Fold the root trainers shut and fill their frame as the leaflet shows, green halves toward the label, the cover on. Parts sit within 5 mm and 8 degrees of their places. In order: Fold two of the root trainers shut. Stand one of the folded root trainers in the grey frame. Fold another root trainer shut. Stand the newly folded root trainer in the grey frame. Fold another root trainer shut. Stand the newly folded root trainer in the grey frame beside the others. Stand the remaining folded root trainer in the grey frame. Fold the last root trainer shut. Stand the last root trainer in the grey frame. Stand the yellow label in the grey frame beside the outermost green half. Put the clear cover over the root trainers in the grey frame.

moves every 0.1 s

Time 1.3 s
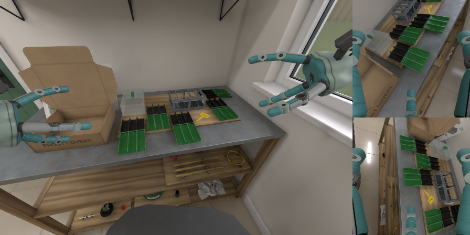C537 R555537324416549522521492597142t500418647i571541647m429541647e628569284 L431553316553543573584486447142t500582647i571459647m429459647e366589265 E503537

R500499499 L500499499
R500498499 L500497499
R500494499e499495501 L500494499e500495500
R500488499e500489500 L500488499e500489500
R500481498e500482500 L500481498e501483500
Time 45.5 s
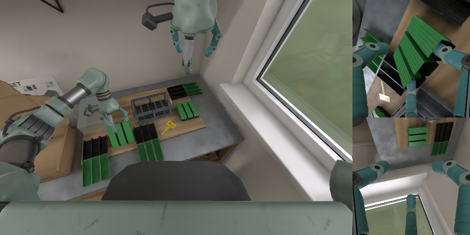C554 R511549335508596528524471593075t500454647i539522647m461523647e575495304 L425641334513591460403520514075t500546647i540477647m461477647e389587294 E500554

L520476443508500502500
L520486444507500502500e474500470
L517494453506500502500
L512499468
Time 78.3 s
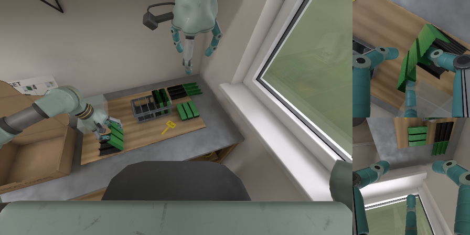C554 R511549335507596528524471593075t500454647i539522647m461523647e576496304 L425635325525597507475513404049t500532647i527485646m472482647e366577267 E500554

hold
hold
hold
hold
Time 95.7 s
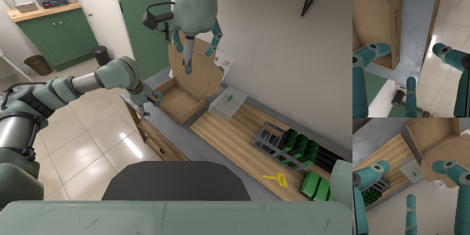C554 R511549335507596528524471593075t500454647i539522647m461523647e575495303 L468617350514595529488531406075t500546647i539477647m461477647e395571307 E500554

hold
hold
E499500
E487498
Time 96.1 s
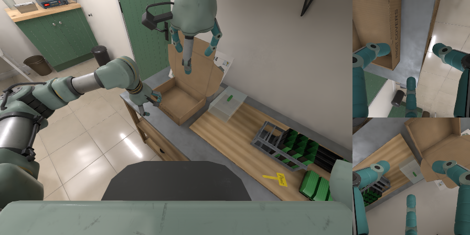C554 R511549335508596528524471593075t500454647i539522647m461523647e575495304 L468617350514595529488531406075t500546647i539477647m461477647e396571306 E500554

E461496
E427492
E393489
E368486
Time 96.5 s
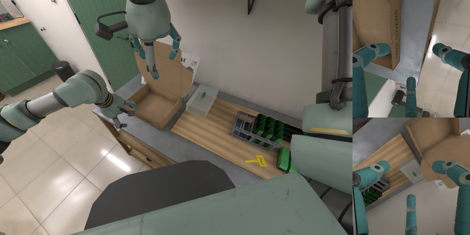C552 R480549333499596529496471596075t500454647i539522647m461523647e550496322 L435617335505595532516531406075t500546647i539477647m461477647e378571272 E483552

E356485
E359485
E377487
E408490
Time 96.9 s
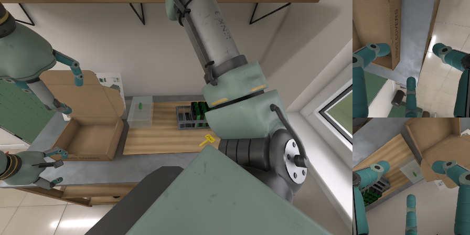C549 R428551305484596524445471579075t500454647i539522647m461523647e494497333 L389619283488595530563531429075t500546647i539477647m461477647e374572199 E451549

hold
hold
hold
hold
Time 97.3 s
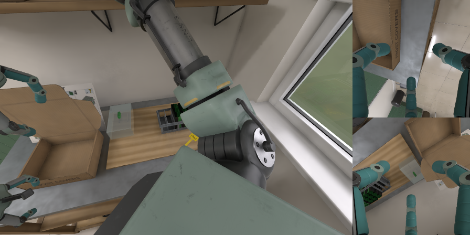C548 R418551294481596521435471571075t500454647i539522647m461523647e480497331 L383619267484595528572531438075t500546647i539477647m461477647e379573182 E443548

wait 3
R504501503
R506504508499501500500
R513513522498502499500
R520522537496504498500
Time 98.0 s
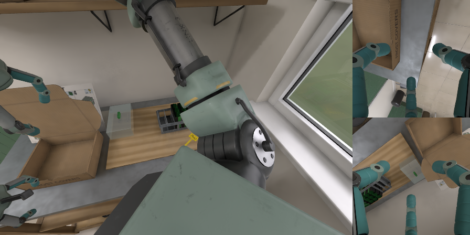C548 R420553297481596521436472571075t500454647i539522647m461523647e481499334 L383619267484595528572531438075t500546647i539477647m461477647e379573183 E443548

R530532553494505497500e531535548
R537539563493506497500e541544555
R543542567492506496500e548550555
R545543567493507496500
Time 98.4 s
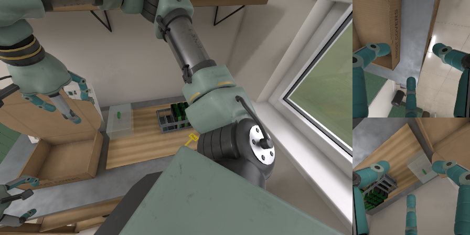C548 R430565315486598515439480577075t500454647i539522647m461523647e494511350 L383619267484595528572531438075t500546647i539477647m461477647e379573182 E443548

R548542564493507496500
R549542561493507496500
R551542558492507496500
R553542557492507496500
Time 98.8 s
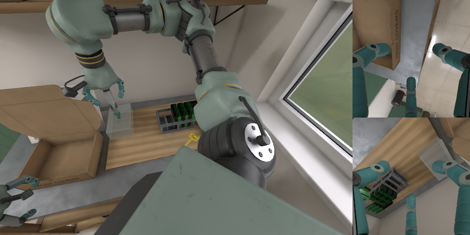C548 R445579336491599507445489583075t500454647i539522647m461523647e514526363 L383619267484595528572531438075t500546647i539477647m461477647e379573182 E443548

R556541555492507496500
R558540554493507495500
R561540551493507495500
R562539549493507495500
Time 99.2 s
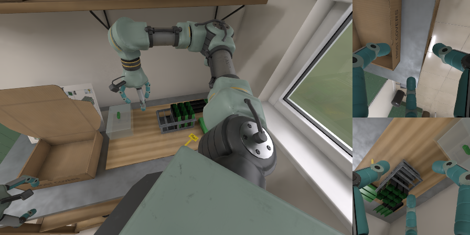C548 R464593354496600498452500587075t500454647i539522647m461523647e536540366 L382619267484595528572531438075t500546647i539477647m461477647e379573182 E443548

R564538546493507496500
R566537544493507496500
R568537541492507496500
R570537539492507496500
